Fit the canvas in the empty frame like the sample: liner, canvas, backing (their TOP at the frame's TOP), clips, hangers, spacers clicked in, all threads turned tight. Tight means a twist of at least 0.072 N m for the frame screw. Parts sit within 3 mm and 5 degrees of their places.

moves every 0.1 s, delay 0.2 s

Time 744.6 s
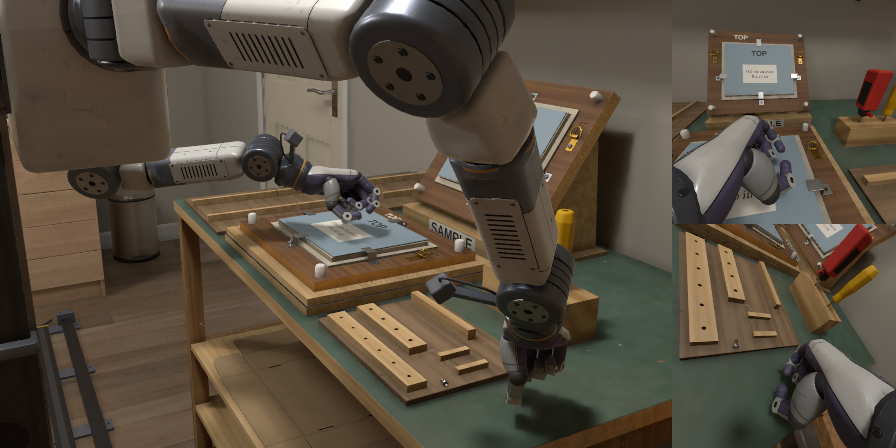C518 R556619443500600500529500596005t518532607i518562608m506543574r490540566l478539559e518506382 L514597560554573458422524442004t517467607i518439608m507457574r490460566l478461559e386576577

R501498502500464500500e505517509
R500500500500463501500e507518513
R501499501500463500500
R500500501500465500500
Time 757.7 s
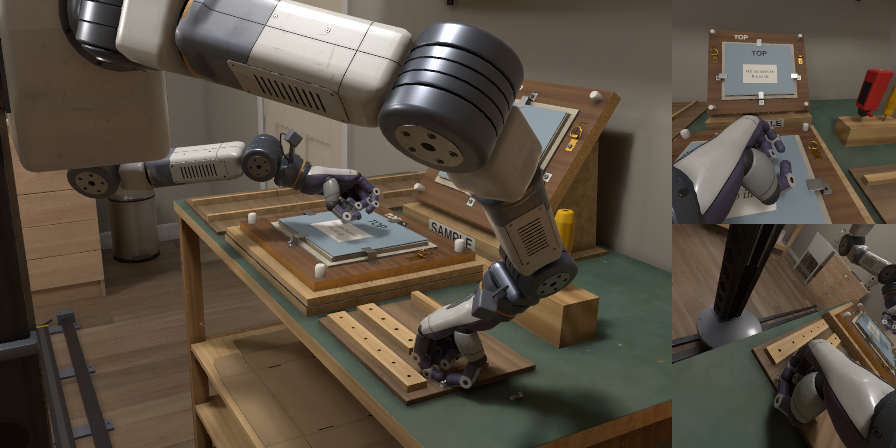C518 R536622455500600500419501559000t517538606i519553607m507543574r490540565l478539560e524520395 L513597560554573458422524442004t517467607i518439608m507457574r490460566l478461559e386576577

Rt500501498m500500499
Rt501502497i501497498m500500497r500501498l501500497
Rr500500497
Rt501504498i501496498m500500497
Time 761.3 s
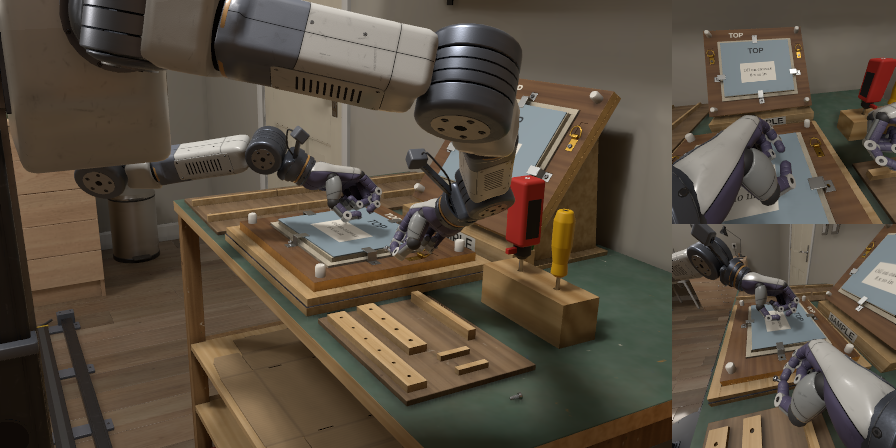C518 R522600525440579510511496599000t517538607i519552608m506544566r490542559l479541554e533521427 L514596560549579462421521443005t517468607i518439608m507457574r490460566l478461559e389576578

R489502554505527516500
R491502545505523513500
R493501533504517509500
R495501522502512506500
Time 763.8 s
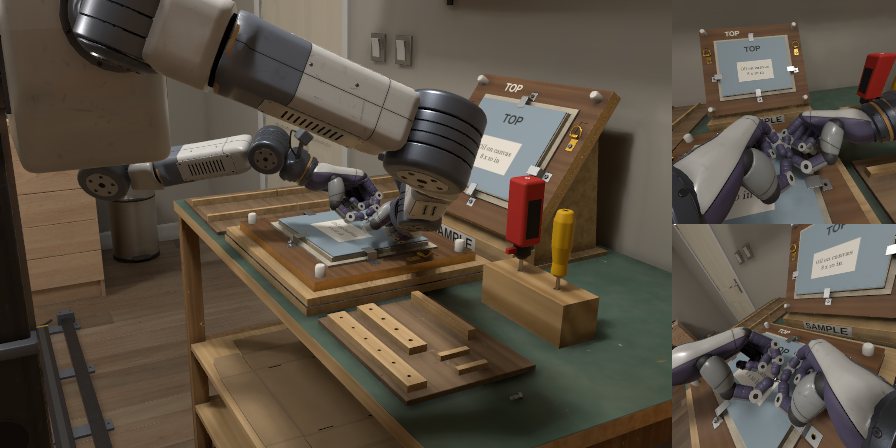C518 R515600558434555551562500579000t517538607i519552608m506544567r490541560l479540554e527538441 L514597559546581464420520443000t518466607i519446608m507457574r490460566l478461559e391577577

hold
hold
Li500501500
hold
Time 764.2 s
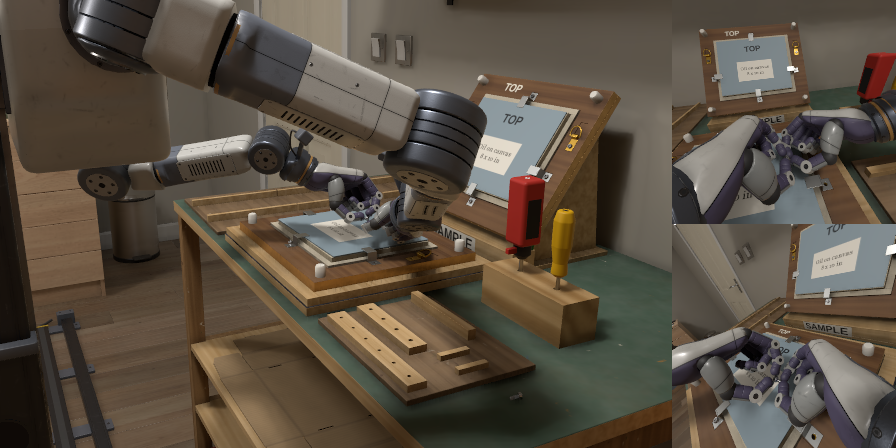C518 R515600558434555551562500579000t517538607i519552608m506544567r490541560l479540554e527538441 L514597559546581464420520443000t518465606i519446607m507456572r490460564l479461558e391577577

hold
Rt500501500i500499499
Rt501500500i500499500
Rt500498500i500502500
Rt500495500i499505500
Rt500493501i499510500m500500502r500500502l500500501
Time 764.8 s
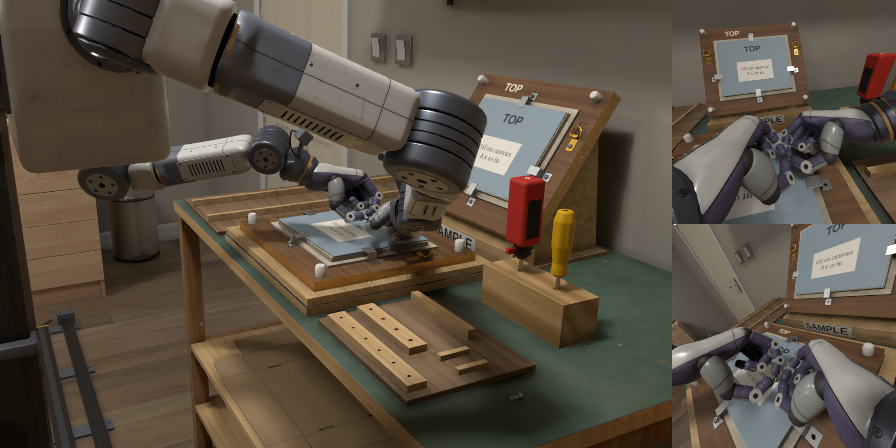C518 R515600558434555551562500579000t517538607i519552608m506544567r490541560l479540554e527538441 L514597559546581464420520443000t518465606i519446608m507456572r490460564l479461557e391577577

Rt500496500i499508500m500499503l500500502
Rm500499505l500500503
Rm500499504r500500502
R501501499m500500502r500500502l500500502
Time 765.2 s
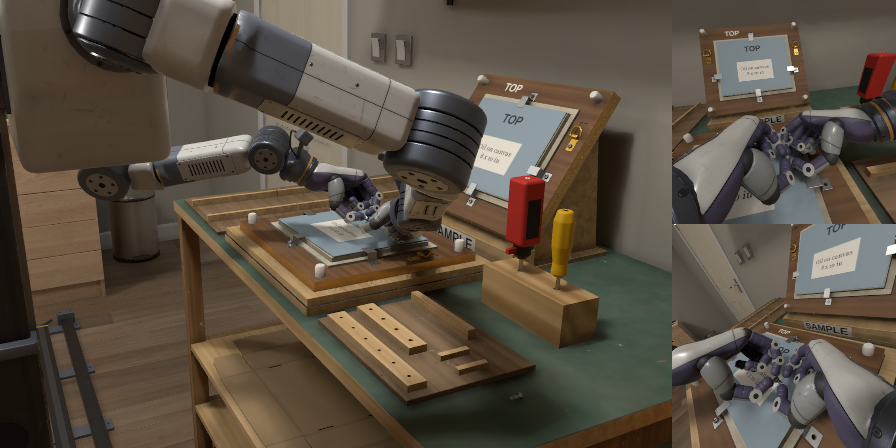C518 R515600558434555551562500579005t517532607i518560608m506544569r490541561l479540555e527538441 L514597559546581464420520443000t518465606i519446608m507456572r490460564l479461557e391577577

R503502498m500500502r500500502
R506500496m500501502r500500502l500500501
R507496494 Li500502499
R507494494r500499501l500499501
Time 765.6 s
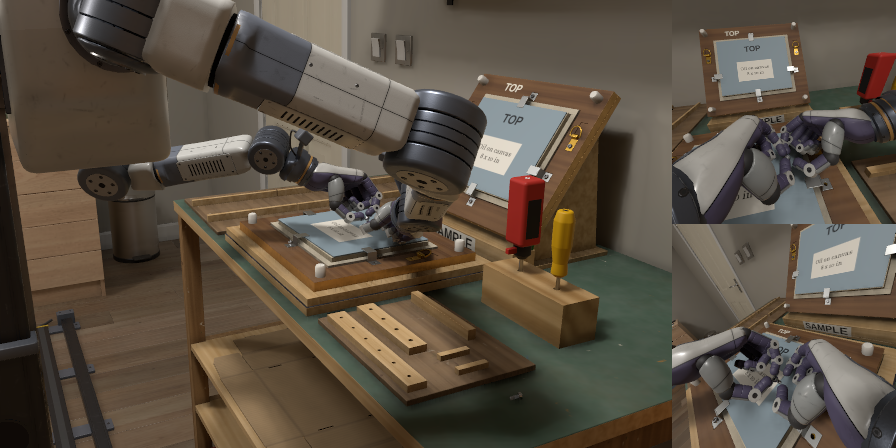C518 R515600558434555551562500579005t517532607i518562608m506543573r490541564l478540558e527538441 L514597559546581464420520443000t518465606i519446608m507456572r490460564l479461557e391577577

R506495495r500499501
R504496497
hold
Rl501500500
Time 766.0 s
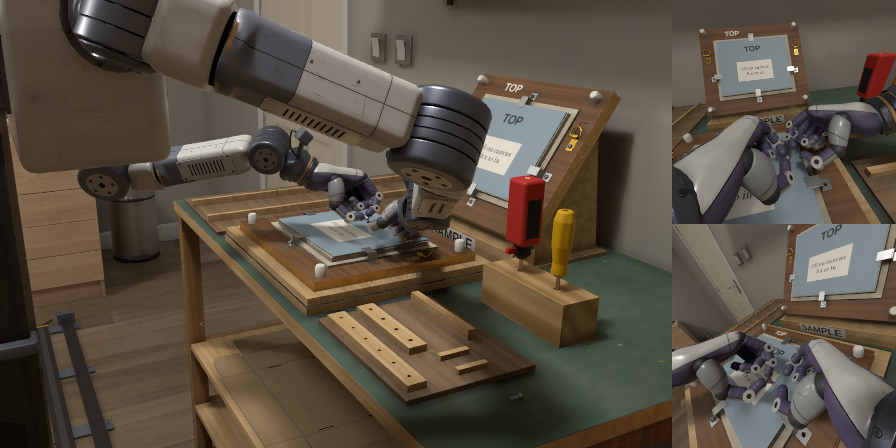C518 R518599556434555551562500579005t517532607i518562608m506544574r490540565l478539559e528536439 L514597559546581464420520443000t518465606i519446608m507457572r490460564l479461557e391577577

hold
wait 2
R503500486497507499500t501498500i500502500
R508500471493515497500
R513500455489522494500t500498500
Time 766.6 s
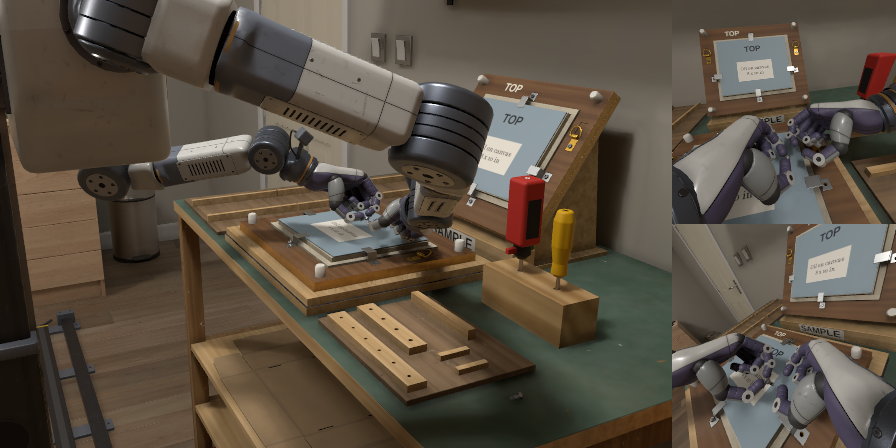C518 R519598555434555552562500578005t517532607i518562608m506544574r490540566l479539559e528536439 L514597559546581464420520443000t518465606i519446608m507457572r490460564l479461557e391577577

R515500445486527493500e507468463
R516501441484530493500e502476462
R516502440483530494500e499483467
R517501441484530495500
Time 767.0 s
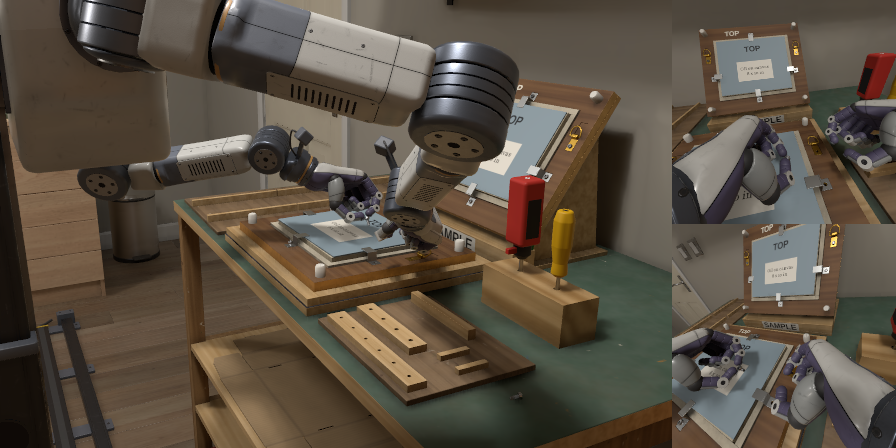C518 R525599536459569560585505552008t517530607i518564608m506544574r490540566l479539559e532525426 L514597559546581463420520443000t518465606i519446608m507457572r490460564l479461557e391576577

R518502442484529496500e494498472 L501500500500501501500
R518502442484529497500e495497478 L505500498503507503500
R518502443484529499500 L509501496507514505500
R520502443484529501500 L514502494511521508500
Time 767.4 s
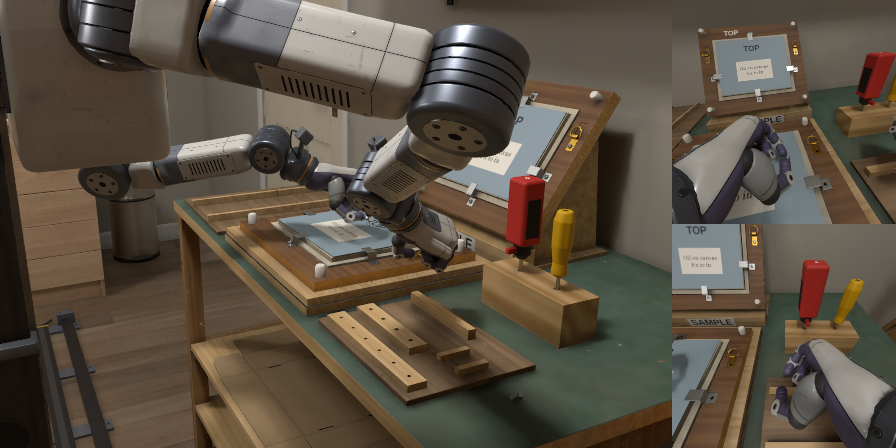C518 R534600511489584553599506510008t517530607i518564608m506544574r490540566l479539559e530521412 L514597559545581463419520444000t518465606i519446608m507457572r490460564l479461557e391576577

R521502444484528503500e498492490 L517503492514526511500
R521502444484528505500e499490492 L519502491516528511500
R521502444485529506500e498492491 L519502490516529509500
R521502443485529507500e497494490 L519502488517529507500
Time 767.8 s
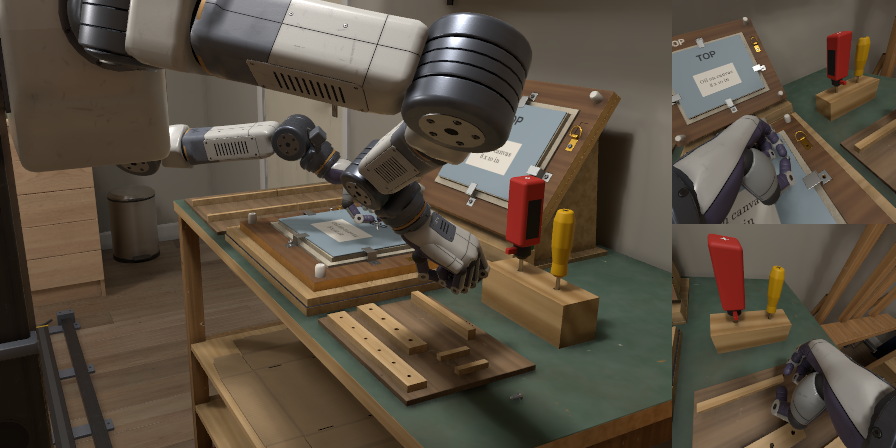C518 R542600486506594534595505468008t517530607i518564608m506544574r490540566l479539559e529518405 L520599556523592467404515476000t518465606i519446608m507457572r490460564l479461557e404568590

R521503444486528507500e497495491 L518503487518528506500
R519509451487524507500e498500495 L518504487517526504500
R517515459490520506500e499503499 L519505488515523502500
R513522470493515504500 L519510488511517501500
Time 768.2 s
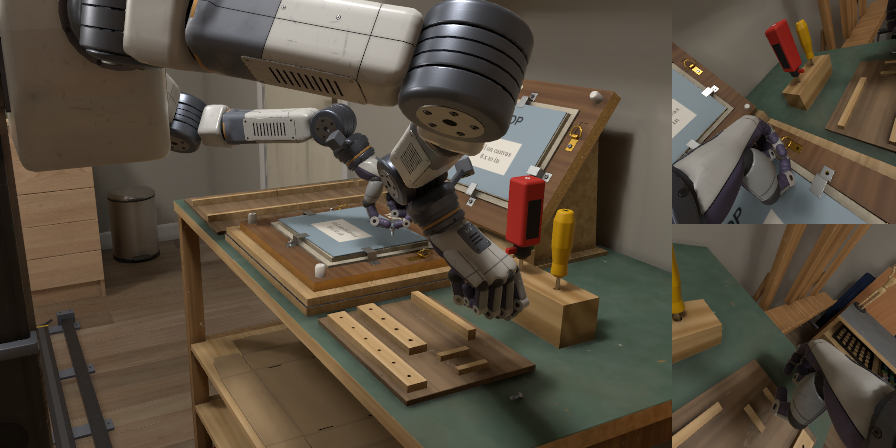C518 R551602462506599511574503433008t517530607i518564608m506544574r490540566l479539559e527515401 L527600552503599486402506519000t518465606i519446608m507457572r490460564l479461557e423558595

R508525480496509502500 L517513489506510501500
R504526488497505502500 L511514493
R503523491498503501500 L504511498501501499500
R502517494499502501500 L500509500
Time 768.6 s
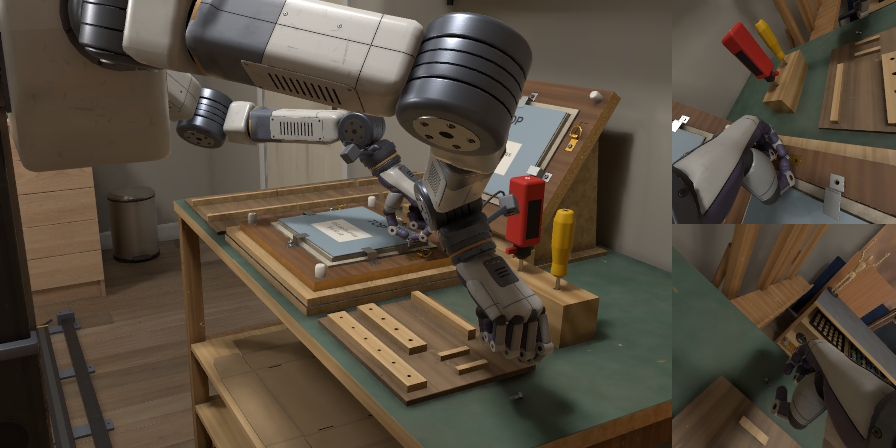C518 R556611450501600502560500420008t517530607i518564608m506544574r490540566l479539559e527518401 L534604548499600499408499540000t518465606i519446608m507457572r490460564l479461557e436555591

R502512497500502500500 L499506500
R501506498500501500500 L500503500
hold
L500500500
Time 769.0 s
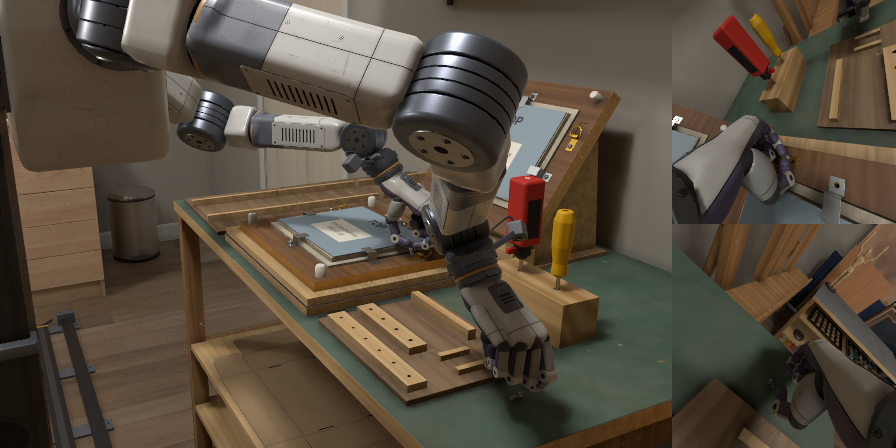C518 R556618447500600500557500418008t517530607i518564608m506544574r490540566l479539559e527522403 L534608547500600500408500540000t518465606i519446608m507457572r490460564l479461557e437556589

hold
hold
hold
L500501501497500502500
L500502501493500503500
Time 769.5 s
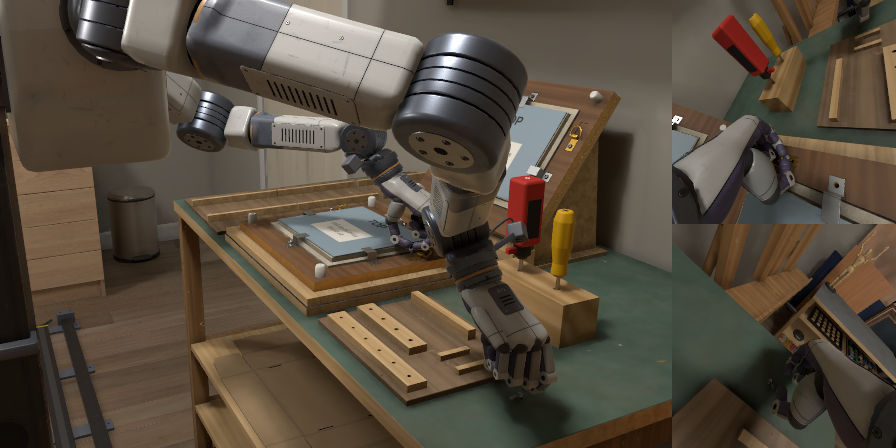C518 R556618447500600500557500418008t517530607i518564608m506544574r490540566l479539559e527522403 L534608547500600500408500540000t518465606i519446608m507457572r490460564l479461557e437556589

L501502501491500504500
L500503501491500504500
L500502502493500503500
L500502501495500502500
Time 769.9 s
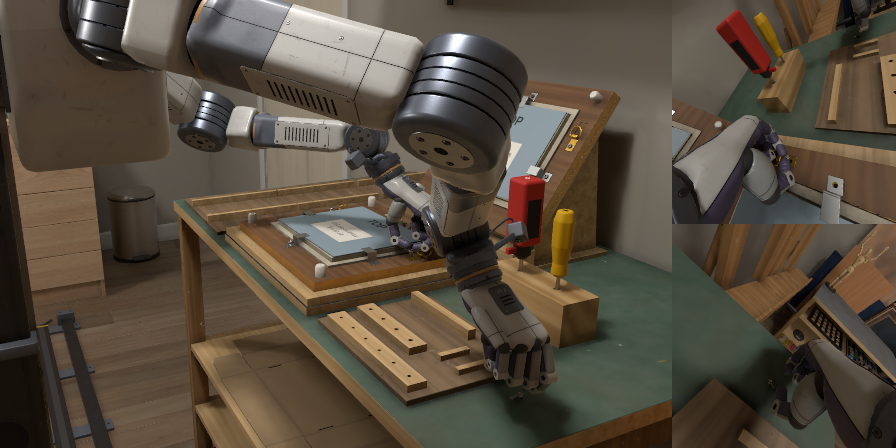C518 R556618447500600500557500418008t517530607i518564608m506544574r490540566l479539559e527522403 L534609547496599490408500540000t518465606i519446608m507457572r490460564l479461557e437556589

L501501500497500501500
L501501500
hold
L500501500
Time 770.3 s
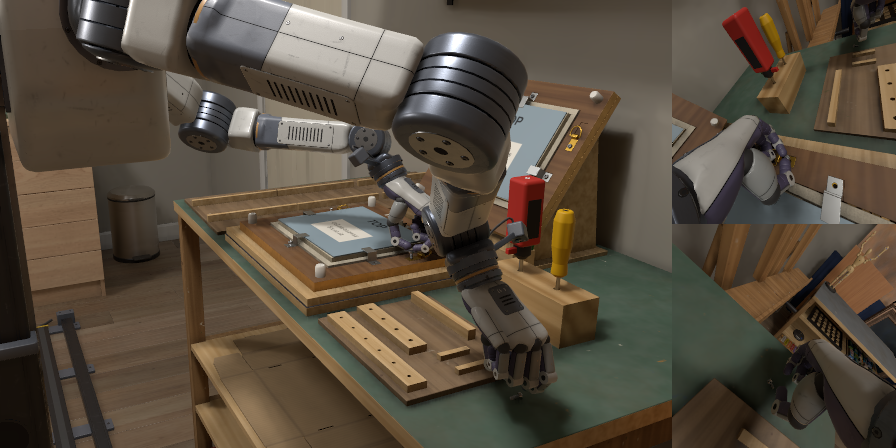C518 R556618447500600500557500418008t517530607i518564608m506544574r490540566l479539559e527522403 L534609547493598484408500540000t518465606i519446608m507457572r490460564l479461557e438556588

L500502500
L501502500
L501502500
L500502500
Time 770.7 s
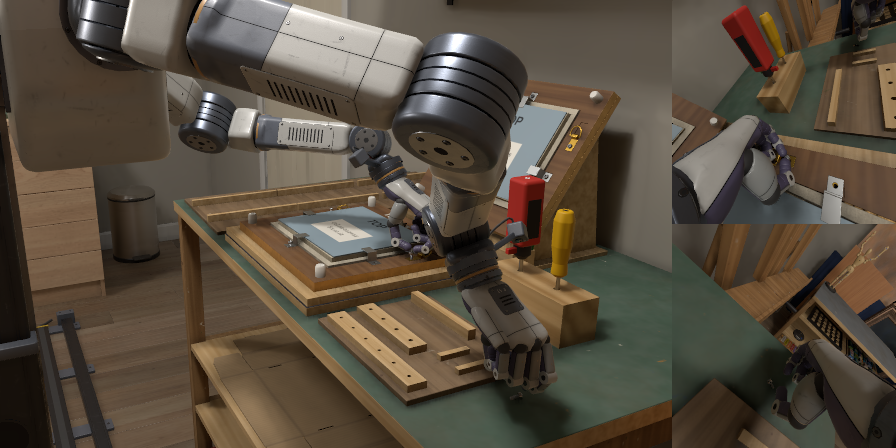C518 R556618447500600500557500418008t517530607i518564608m506544574r490540566l479539559e527522403 L535610548493598484408500540000t518465606i519446608m507457572r490460564l479461557e438557588

L500502500
L500502500
hold
L500501500
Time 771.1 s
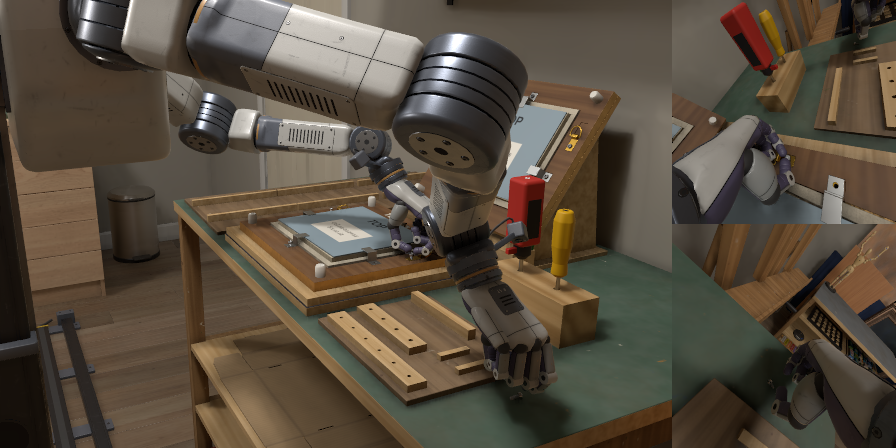C518 R556618447500600500557500418008t517530607i518564608m506544574r490540566l479539559e527522403 L535611548493598484408500540000t518465606i519447608m507457572r490460564l479461557e438557587

hold
hold
hold
R500509502500502500500 Lt500499500i500501500
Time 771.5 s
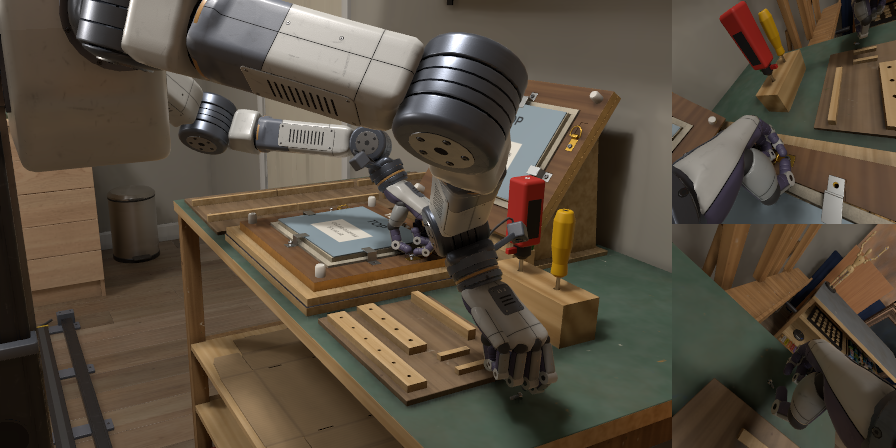C518 R556618447500600500557500418008t517530607i518564608m506544574r490540566l479539559e527522403 L535611548493598484408500540000t518465606i519447608m507457572r490460564l479461557e438557587

R501518503500504500500 Lt500501500i500501500
R500518502e502509511 Lt500502500i500498500
R500513501t500505500i500495500e502504508 L500499500t500505500i499495500
Re501502504 L500495500t500502500i499493500m500500501
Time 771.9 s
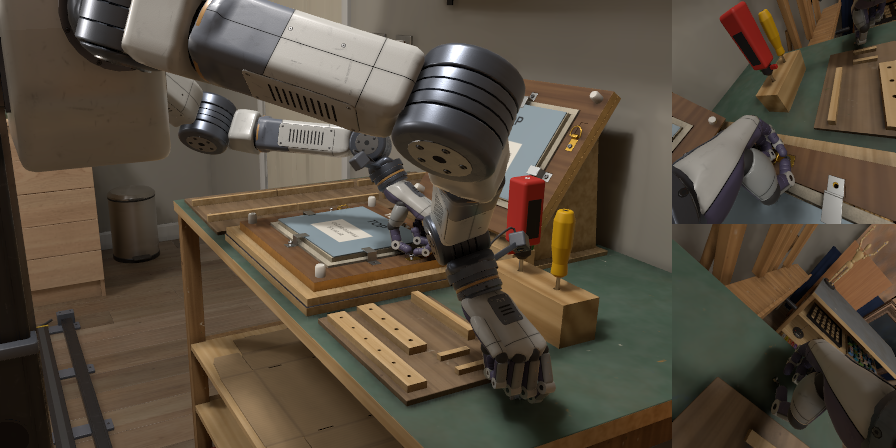C518 R557623448500600500554500416008t517530607i518564608m506544574r490540566l479539559e527525405 L535611548493598484408500540000t517465606i519447608m507457572r490460564l479461557e438557587

R500502500i500495500 L500490500r500500501l500500501
Ri501495500 L500488500t500499500i500497500m500500502r500500502l500500502
Rt500501500i501495500 L500489501
Rt500502500i500495500 L500494501
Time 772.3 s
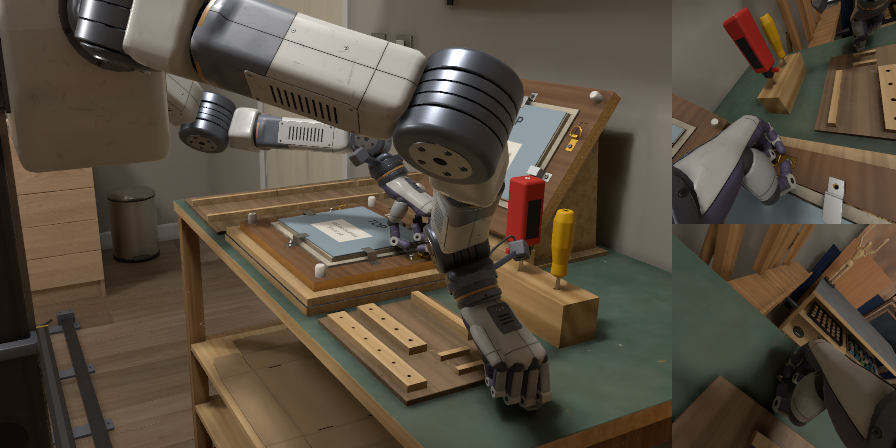C518 R557625448500600500554500416001t517535607i518559608m506544574r490540566l479539559e527526407 L535608547493598484408500540005t517468606i518440608m507457573r491460564l479461558e438556588

Rt500503500i500495500 Lm499500501
Rt500503500 L500500500
Rt500503500
Rt500500499i500499500
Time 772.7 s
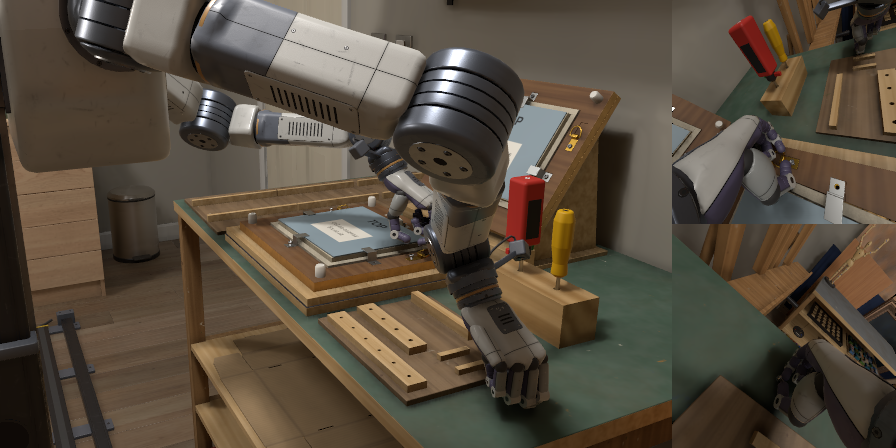C518 R557625448500600500554500416000t517537607i519553608m506544574r490540566l479539559e527526407 L535606548493598484408500540005t517467606i518439608m506457574r490460566l479461559e438556589

Rt501502498i501498499m500500499r500500499l500500499
R500501500t501503498i501496498m500500497r500500497l500500497 L500499500
R500498500 L498492502
R500493501m500500497r500500497l501500497 L494484504499498500500
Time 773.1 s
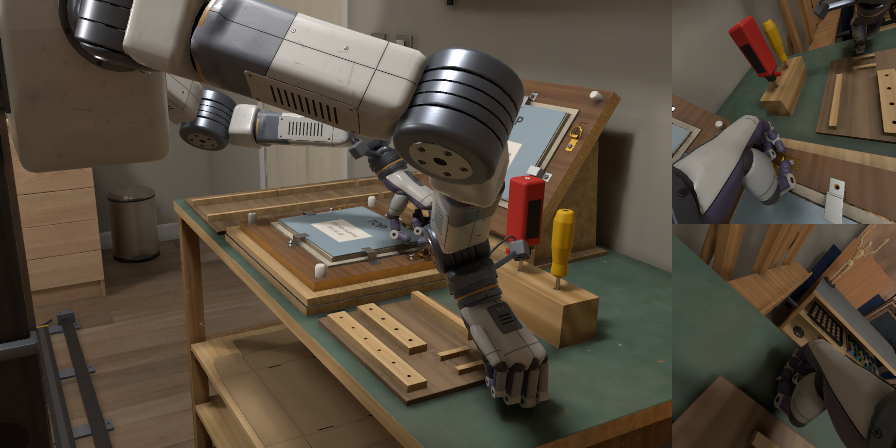C518 R557625448500600500554500416000t518538606i519552607m506544574r490540565l479539559e527526407 L535606548493598484408500540005t517467606i518439608m506457574r490460566l479461559e438556589

R499481502t500504498m500500497r500500497l501501498 L488482509494492499500
R498469503m500500497l501501498 L481486513489485498500
R498459504m500500497r500500497l500500498 L476491516486478497500
R497457508500499500500e501479491 L474494516484475495500
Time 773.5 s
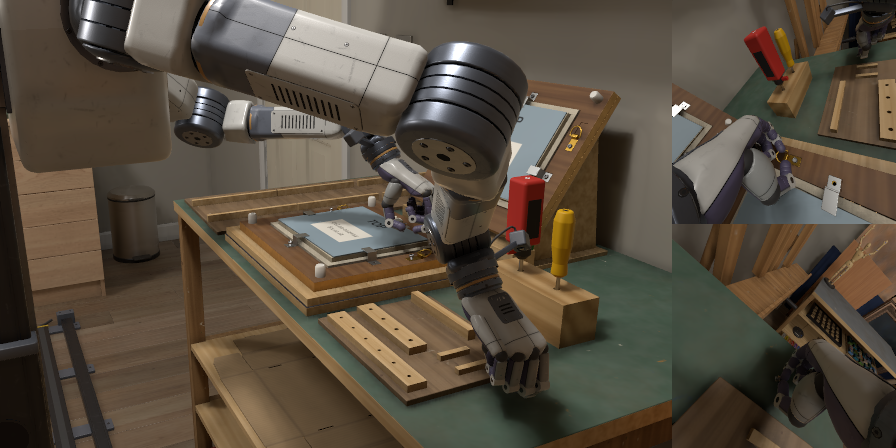C518 R557620448500600500554500416000t518538606i520552608m506544569r490540561l479540555e527524405 L531600550495598478406503533005t517467606i518439608m506457574r490460566l479461559e434555592

R493464517503494498500m500500497r500501498l500501498e501482494 L474497516482474494500
R488475529506488496500e502489501 L475498516483474493500
R483487543510482494500e503497507 L477499514486477492500
R479496553512477492500m500501499r499501499e504504512 L481499511488481493500
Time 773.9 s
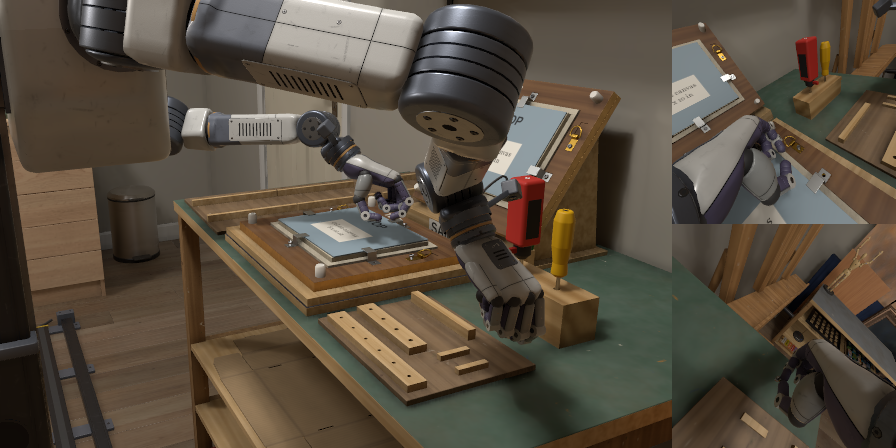C518 R554604454502600503559501419000t518538606i520552608m507544566r491541558l479540553e528516402 L521597556514589458401514495005t517467606i518439608m506457574r490460566l479461559e413559596

R477499558513475491500e505507516 L486499508491486495500
R477500559514474491500e505508517 L491499505494490496500
R478500559515474492500e504509517 L495501503
R478500558515475494500e503510516
